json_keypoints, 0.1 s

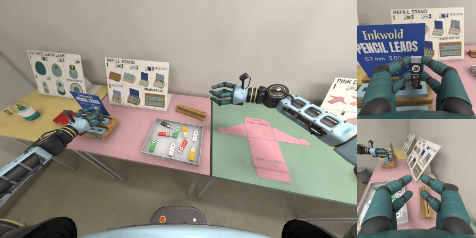R 575 -156 249, 43 86 -26, 90 -43 5, 16, tips 19 -16 131, 19 16 131, -19 16 132, -19 -16 131. L 550 426 142, 96 -24 -18, -25 -97 -4, 18, tips 19 16 131, 19 -18 131, -19 -18 131, -19 16 131. Base. Head 1 49. Camera 131 2 584, 65 1 -76, 1 -100 0
{"right": {"points": [523.6, -260.2, 279.9, 559.1, -148.7, 247.9, 591.4, -164.3, 249.6], "thumb": [18.7, -16.2, 131.1], "index": [18.6, 15.9, 131.0], "middle": [-18.6, 16.4, 131.6], "ring": [-18.6, -16.2, 130.8]}, "left": {"points": [435.3, 454.4, 163.3, 545.2, 407.7, 141.2, 554.6, 444.3, 142.7], "thumb": [18.5, 16.1, 130.7], "index": [18.6, -17.9, 130.8], "middle": [-18.6, -18.0, 130.7], "ring": [-18.6, 16.1, 131.1]}, "base": [0.0, 0.0, 0.000], "head": [0.009, 0.861]}

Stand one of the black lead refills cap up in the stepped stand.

{"right": {"points": [523.4, -260.6, 279.9, 558.9, -149.0, 248.0, 591.3, -164.7, 249.7], "thumb": [18.7, -16.9, 131.1], "index": [18.6, 16.7, 131.0], "middle": [-18.6, 16.5, 131.6], "ring": [-18.6, -16.3, 130.8]}, "left": {"points": [435.3, 456.3, 162.9, 547.3, 417.1, 141.6, 553.0, 439.7, 142.6], "thumb": [18.5, 11.7, 129.4], "index": [18.6, -9.8, 128.4], "middle": [-18.6, -10.3, 128.3], "ring": [-18.6, 8.4, 128.7]}, "base": [-0.1, 0.0, 0.000]}
